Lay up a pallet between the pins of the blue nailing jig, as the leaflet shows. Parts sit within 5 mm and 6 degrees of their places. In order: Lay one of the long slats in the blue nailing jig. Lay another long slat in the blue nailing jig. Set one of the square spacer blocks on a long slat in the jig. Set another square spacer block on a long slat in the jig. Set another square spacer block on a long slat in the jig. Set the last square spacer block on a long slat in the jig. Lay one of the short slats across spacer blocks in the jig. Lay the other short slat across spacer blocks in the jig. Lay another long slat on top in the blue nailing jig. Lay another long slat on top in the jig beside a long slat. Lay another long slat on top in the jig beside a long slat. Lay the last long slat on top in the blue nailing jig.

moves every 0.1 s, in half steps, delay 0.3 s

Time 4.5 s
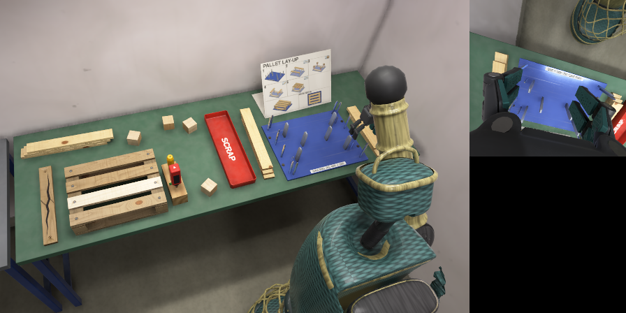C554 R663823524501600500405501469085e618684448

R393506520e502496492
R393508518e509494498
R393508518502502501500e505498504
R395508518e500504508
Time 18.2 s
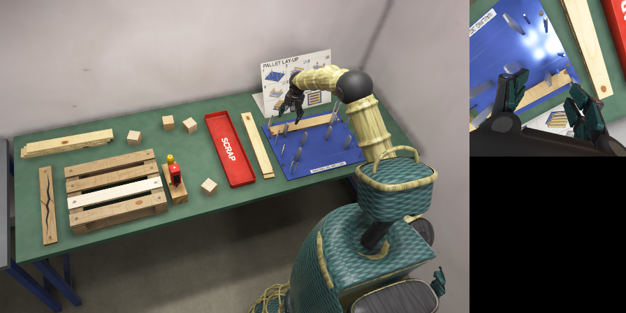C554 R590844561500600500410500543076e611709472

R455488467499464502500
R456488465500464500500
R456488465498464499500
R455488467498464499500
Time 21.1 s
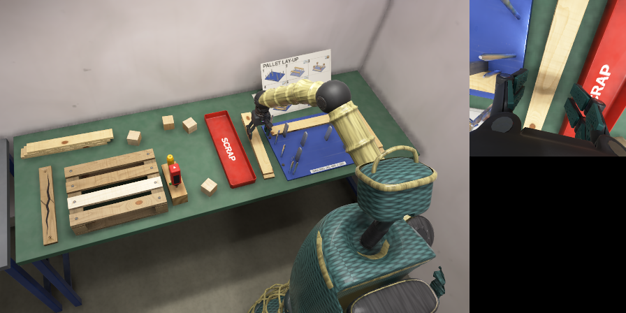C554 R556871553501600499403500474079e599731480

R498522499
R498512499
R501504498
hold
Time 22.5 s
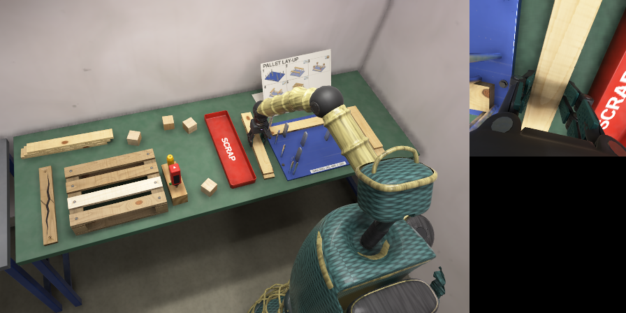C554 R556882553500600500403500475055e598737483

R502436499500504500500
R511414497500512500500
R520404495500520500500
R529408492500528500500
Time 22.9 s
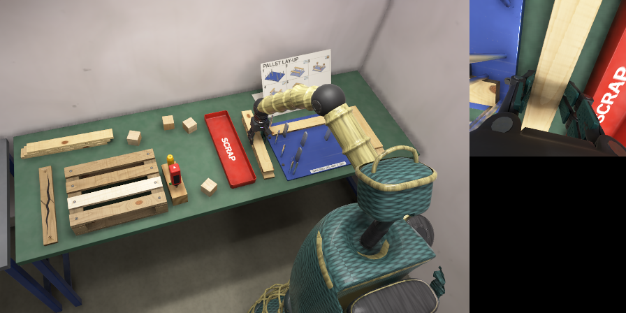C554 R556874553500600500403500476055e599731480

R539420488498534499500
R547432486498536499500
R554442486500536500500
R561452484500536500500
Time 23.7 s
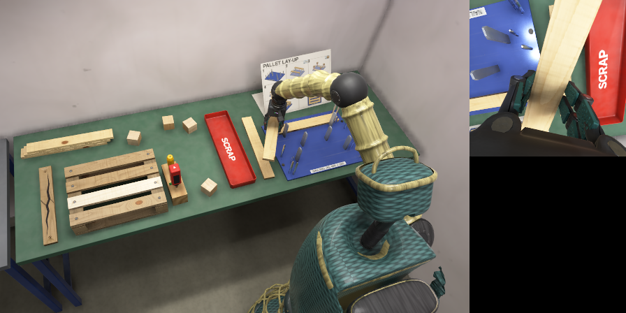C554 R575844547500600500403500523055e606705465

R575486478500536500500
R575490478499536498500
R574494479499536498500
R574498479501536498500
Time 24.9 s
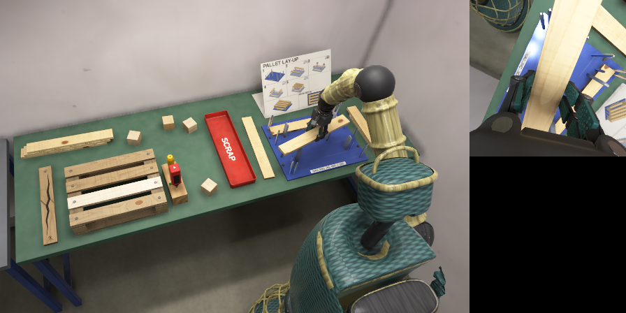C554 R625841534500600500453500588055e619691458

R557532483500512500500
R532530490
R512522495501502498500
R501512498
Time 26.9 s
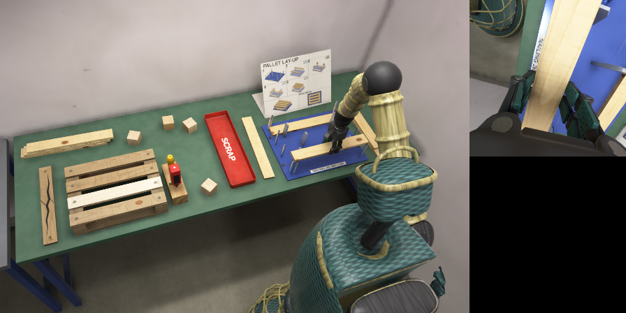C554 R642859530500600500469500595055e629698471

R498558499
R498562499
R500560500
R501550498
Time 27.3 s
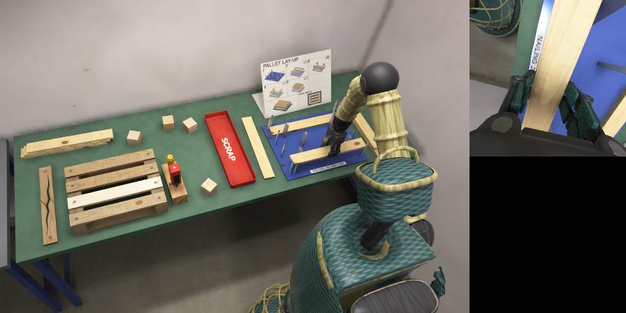C554 R643869529500600500468500595055e630704477

R501540498500500500500
R499526498
R498516499
hold
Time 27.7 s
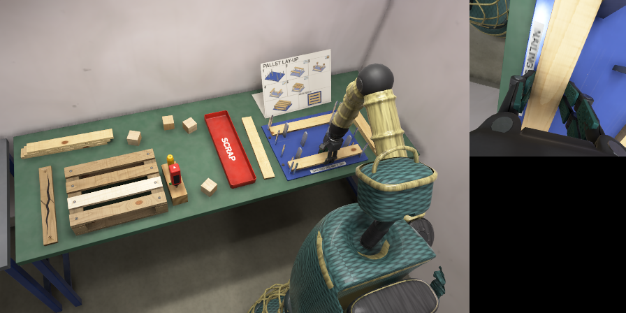C554 R643881529500600500468500595055e632713485

hold
hold
hold
hold
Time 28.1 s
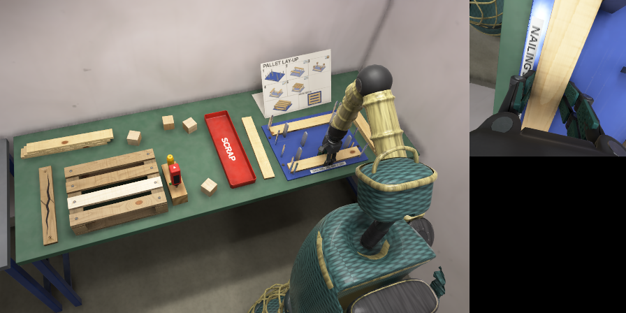C554 R643883529500600500469500595055e632714486

R501500498500500500513
hold
hold
hold
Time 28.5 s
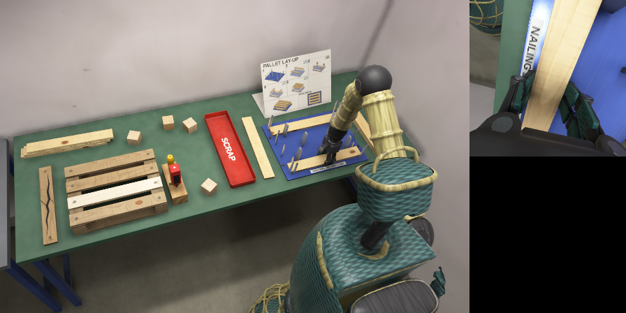C554 R643883529500600500468500595057e632714486

R500494500
R500484500
R498466499
R498446499
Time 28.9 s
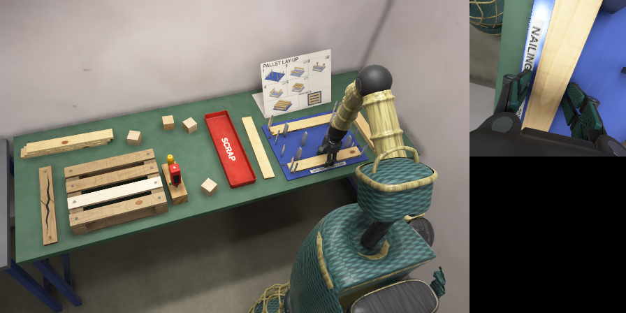C554 R643883529500600500468500595068e632714486

R498426499
R500414500
R500416500
R500432500
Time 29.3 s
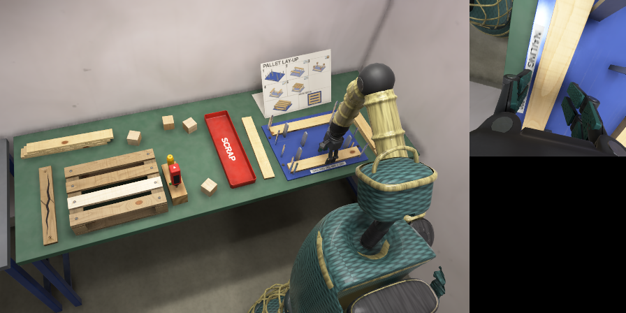C554 R642872529500600500468500595068e631706479

R494452498
R487472496
R467484491500500500503
R444488484500498500500
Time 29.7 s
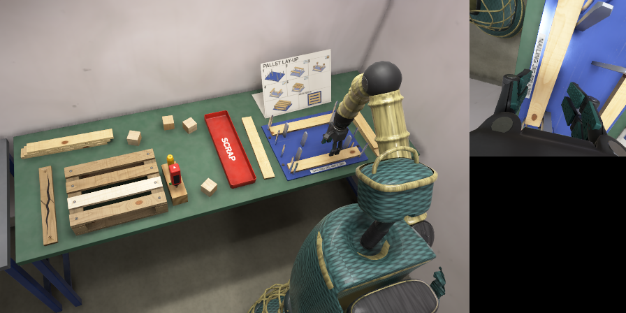C554 R642857529500600500468500595068e628697469

R422490476500496500503
R405492469500494500500
R395494466500490500503
R395496468498486499500e448498462
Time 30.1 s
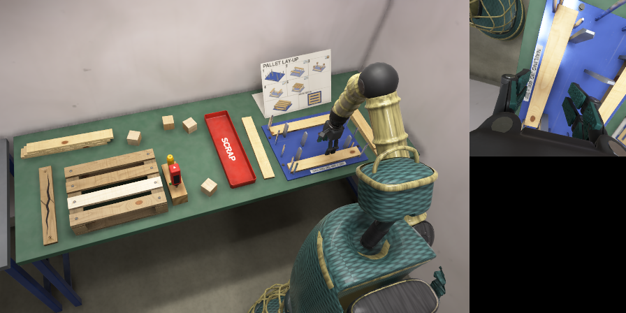C554 R631854526500600500467500594074e620695463

R395498468498486501500e467496470
R395498468499486502500e487492480
R395498468499484502500e497490489
R393498468499484502500e502494494
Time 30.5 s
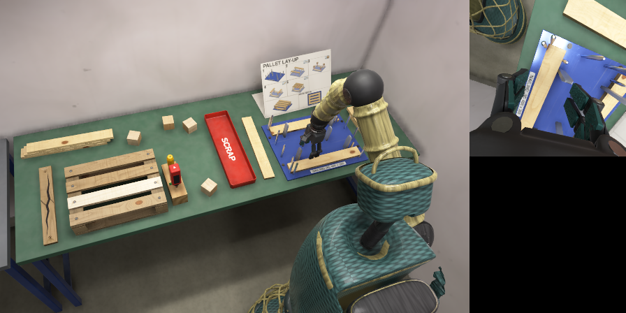C554 R608853518501600500459501591077e608694455

R393500466499484502500e502498499
R391500467499484502500e501502502
R393498468499484502500e498506506
R395500466499484502500e495510509
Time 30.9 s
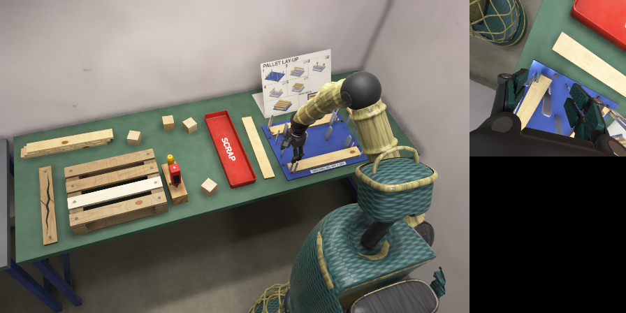C554 R585853511501600500448501585077e607693452

R395500468499484502500e488512507
R393502468499484502500e488518513
R393504466500484500500e485522515
R395504466499484502500e484526518
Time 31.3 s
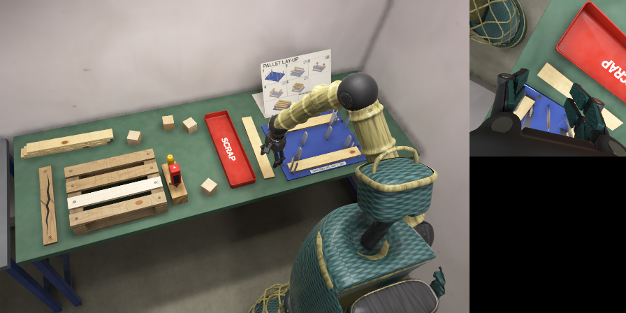C554 R562853503501600500438501579077e604695453

R395504468499484502500e485530525
R393508468499486502500e480538526
R393514468499486502500e479546531
R395518466499484502500e482554541
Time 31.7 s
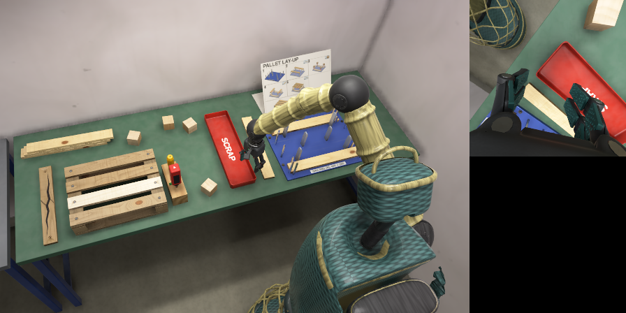C554 R539854496501600500429501570077e600701456

R399522467499486502500e481564545
R401532468502490501500e477576545
R414540474502494501500e477580545
R435546480499496502500e484576543
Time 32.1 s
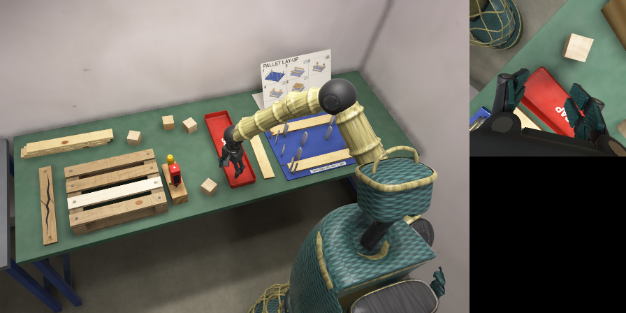C554 R516857489501600499422501562077e595713464

R462544487e492562535
R485534494e499540525
R497520497e502522515
R499512498e500510506
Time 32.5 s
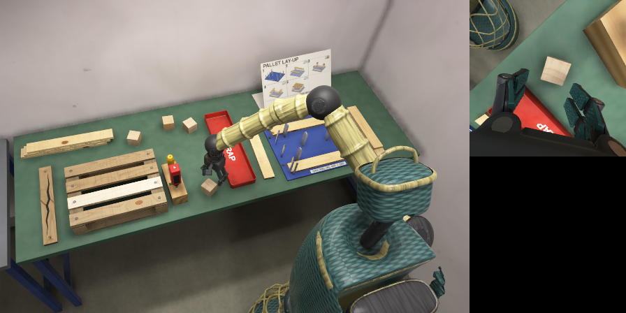C554 R501866484501600499420501560077e591730473

R501508498e499504502
Re500500500
R500502500
R500500500
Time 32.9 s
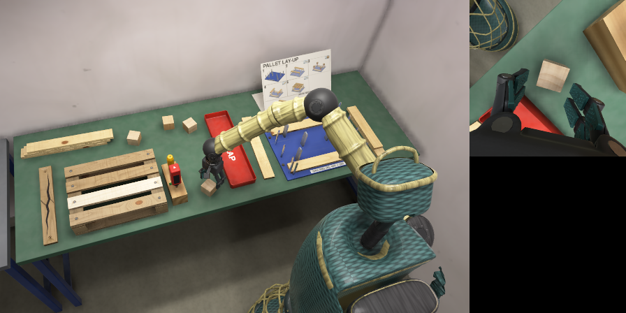C554 R501869484500600499420501560077e590733475

hold
hold
R499504502
R496510505
R495522505e500526515
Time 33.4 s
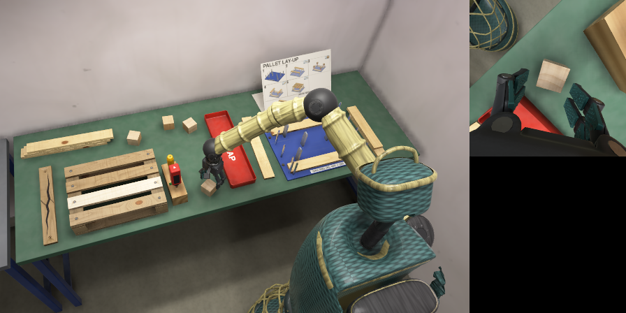C554 R501870484500600499420500560077e590733475

R497532503502502501500e506536524
R499532502e503530518
R502526499
R501520498
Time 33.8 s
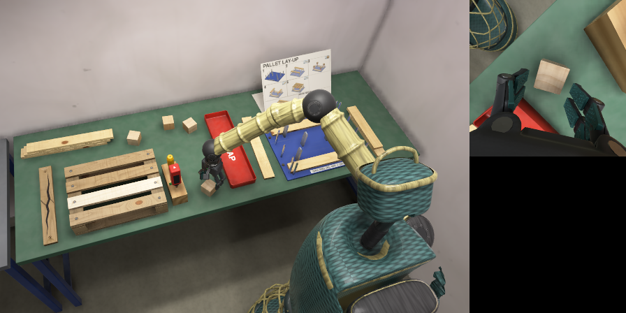C554 R500874485500600500420500560077e590738478

R501514498
R500508500
hold
hold
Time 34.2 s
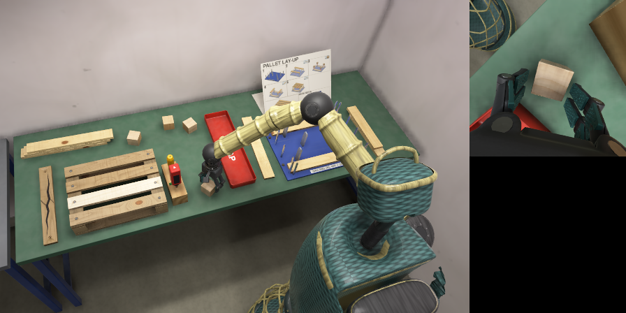C554 R500879484500600500420500560077e589741478

R498498499500500500465
hold
R500500500
hold
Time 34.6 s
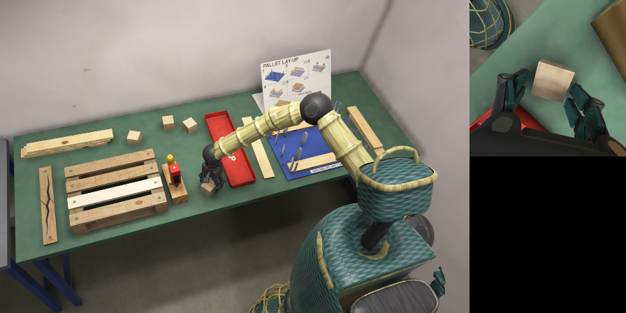C554 R500879485500600500420500560076e589742478

hold
hold
R500490500
R500476500
R504456501500498500500
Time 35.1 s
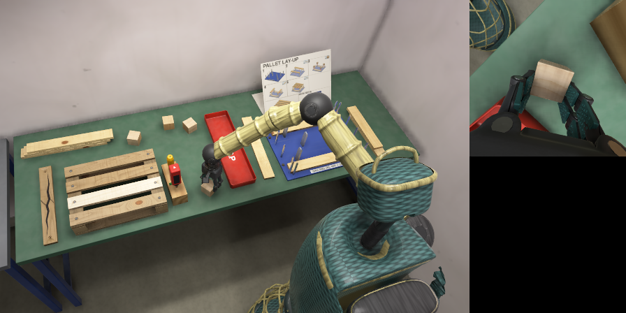C554 R500879485500600500420500560054e589742478

R510436501e531460502
R526420510500494500500e549450510
R545412517498486499500e567442515
R566420523498480499500e582442519
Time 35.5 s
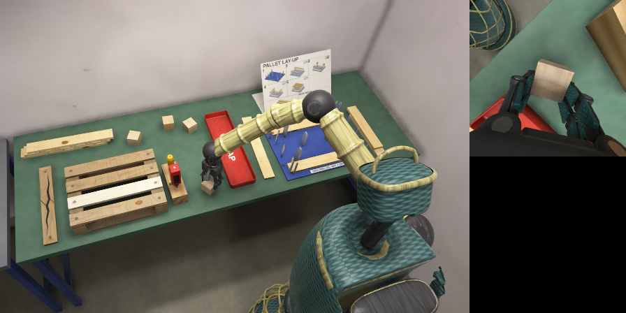C554 R501870485500600501420500560054e592735478

R582432527498474499500e591450524
R593448530498470499500e600462530
R600460535499470498500e603470531
R602472535499470498500e602478529
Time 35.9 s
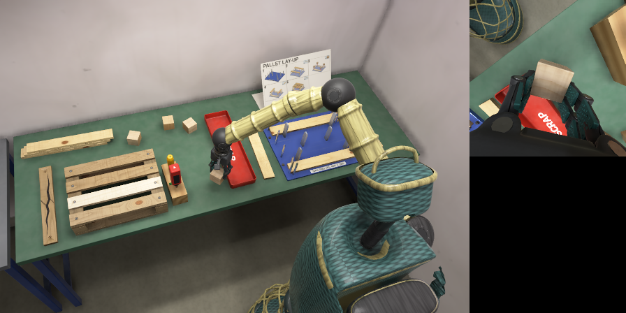C554 R514853489499600500412499548054e609723481

R604476536499468498500e605482526
R607484534499468498500e607488524
R609488535500468500500e608494522
R606492536500470500500e607498520
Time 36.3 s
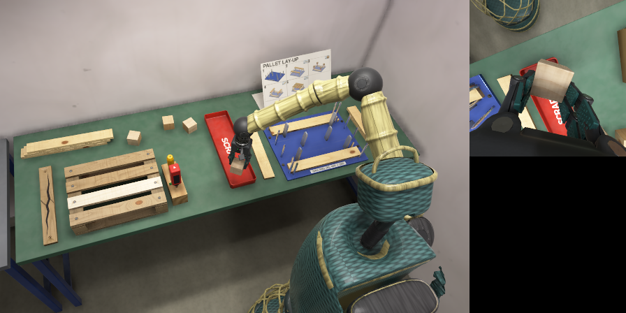C554 R536846497500600500403500526054e632717487

R606496536499470498500e607504518
R605498534499470498500e604508513
R607500534501468498500e608510508
R607500534501470498500e607512503
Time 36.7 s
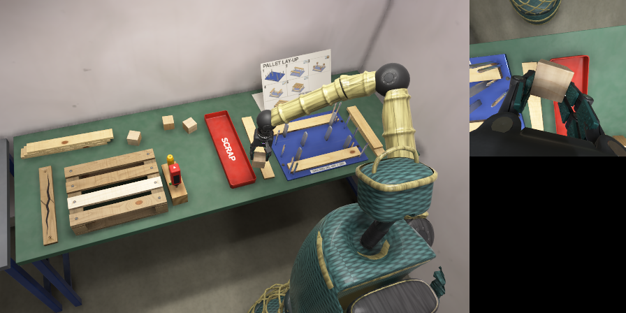C554 R559844505499600500400499503054e655716492

R605498534498472499500e606514499
R602498535498474499500e604512494
R600500535501478498500e598512490
R587498529501486498500e582512488
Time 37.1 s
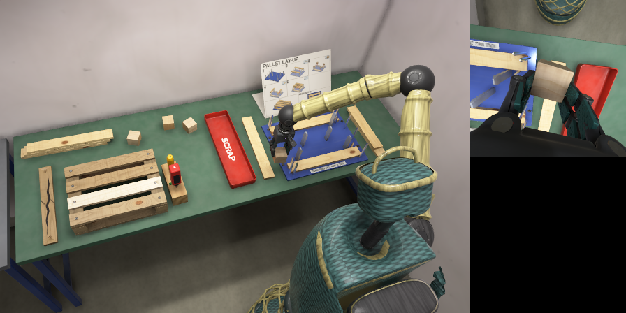C554 R582844513499600500402499480054e679719493

R571500522e564508487
R546500515501498498500e540504491
R526498510
R512500503
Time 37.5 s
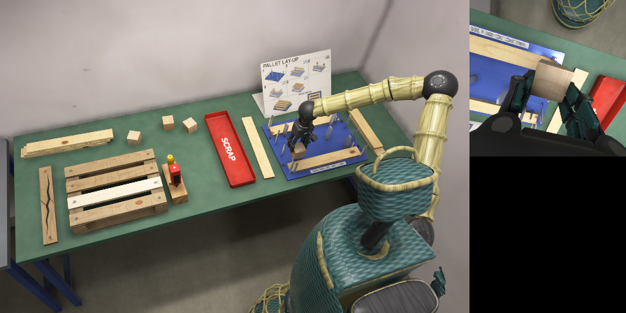C554 R601844519499600500405499469054e698722491

R502504501
hold
R498502499
R500500500
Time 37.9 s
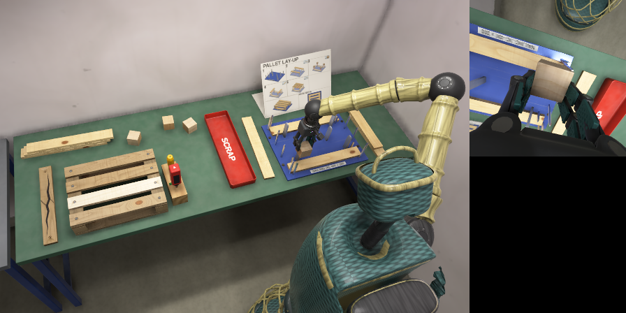C554 R605845521500600500405500468054e701722490

hold
hold
hold
R500506500
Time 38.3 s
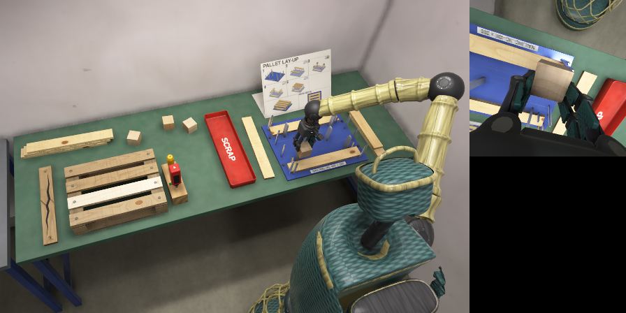C554 R605845521500600500405500469054e701722490

R500516500
R501526498
R501532498
R501536498e494522515
R500540500
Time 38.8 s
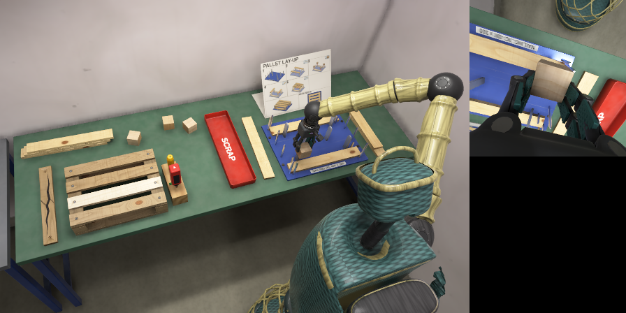C554 R605848521500600500405500469054e700723491

R500546500
R501554498
R499556498e484528518
R499554498
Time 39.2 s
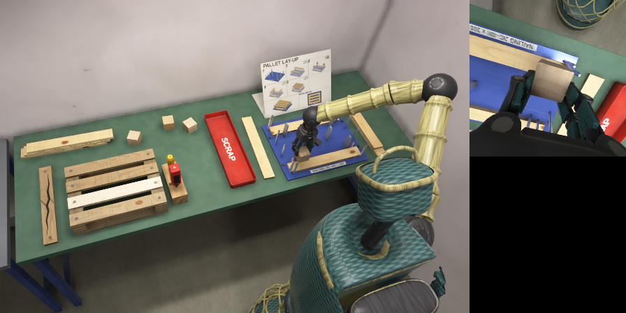C554 R605857521500600500405500469054e697728494

R500544500
R500532500
R499520498
R499512498500500500536
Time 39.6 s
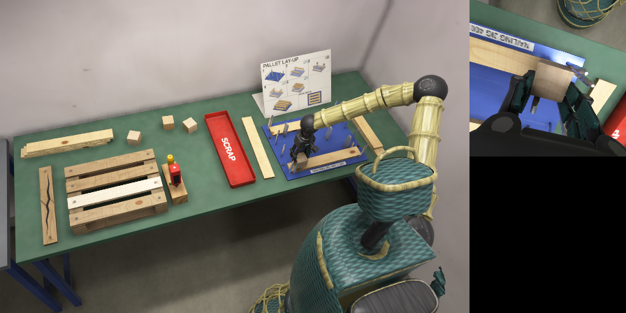C554 R605869521500600500405500469054e693733498

R500506500
R500502500
hold
hold
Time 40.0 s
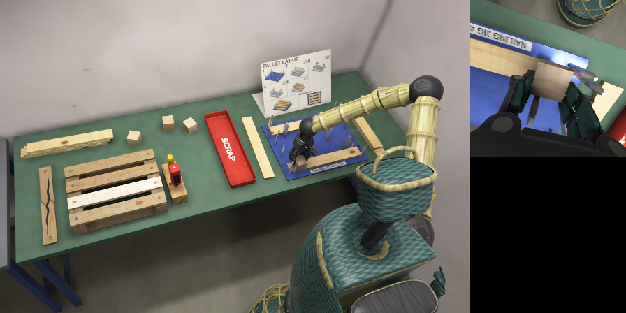C554 R605872521500600500405500469073e692735499

R494502498
R487506494
R484508489e490506506
R483506485
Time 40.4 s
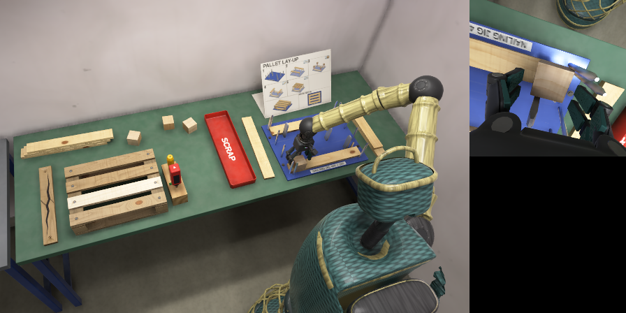C554 R605873521500600500405500469091e691735499

R491502481
R496500478
R493498481
R489498488
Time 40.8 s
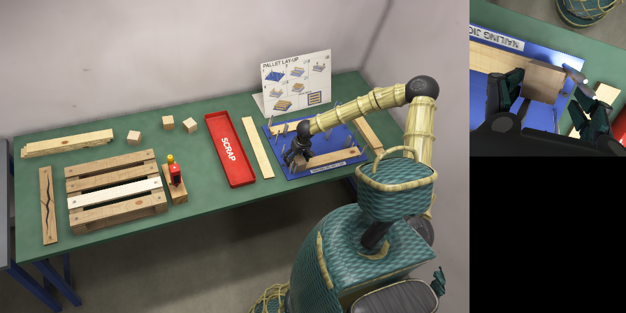C554 R602874518500600500405500469091e688735500

R491500495
hold
hold
R500500500499500502481
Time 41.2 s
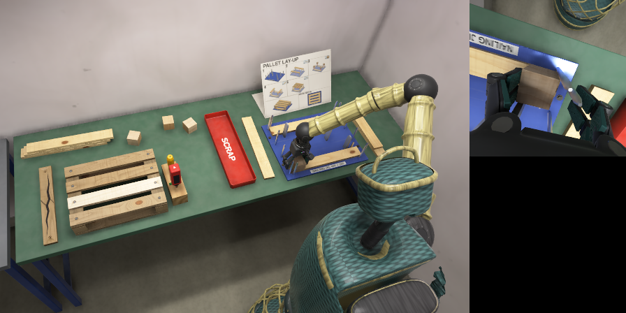C554 R600874515500600500405500469091e686734500

hold
hold
hold
hold
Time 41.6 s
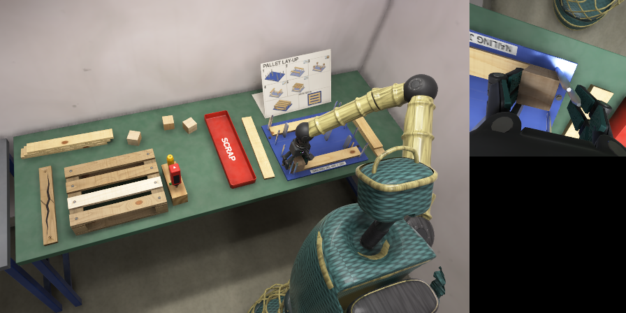C554 R600874515500600500405500469073e687734500

hold
R502490501
R502478501
R502460501e516482488
R501446498e521476483
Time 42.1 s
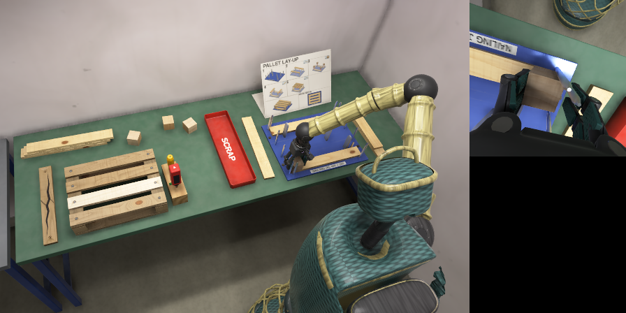C554 R601873515500600500405500469072e687734500

R500436500e522470479
R500436500e522472479
R498448501e517478484
R493464502e507486491
